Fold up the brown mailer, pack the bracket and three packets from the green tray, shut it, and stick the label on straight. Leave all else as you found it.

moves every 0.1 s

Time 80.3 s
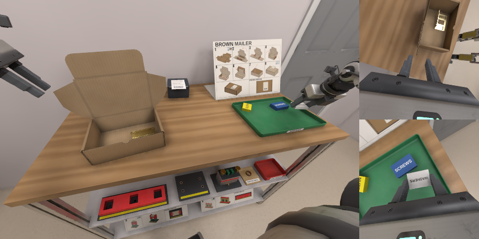C541 R633580375504588548600500492054e619537277 L399544337543589515532500405034e392519263 E478540

R453483494500496500500
R441492493500495500500e501506494
R435496492500494500500
R434496492500494501500
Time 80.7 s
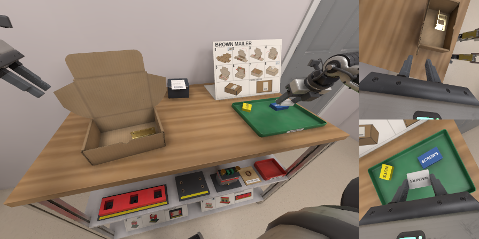C541 R610575372501587549600499499054e619539274 L399545337543589515532500405034e392519263 E478540

R434497491499494501500
R433496492499493501500
R433496492500493501500
R434497492500494501500
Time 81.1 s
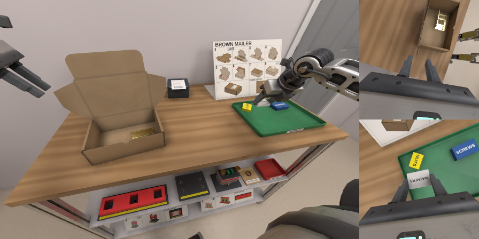C541 R585574369497588548600500507054e618536279 L399545337543589515532500405034e392519263 E478540

R434497492500494500500
R434496491500493500500
R434496491500493501500
R435496492500494501500e476474535
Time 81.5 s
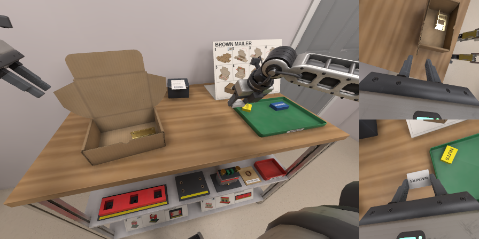C541 R553572364492587548599500517054e613529292 L399545337543589515532500405034e392519263 E478540

R435496492499494500500e472472537
R435494492500494500500e466473537
R434497490500494500500
R435496491500494501500
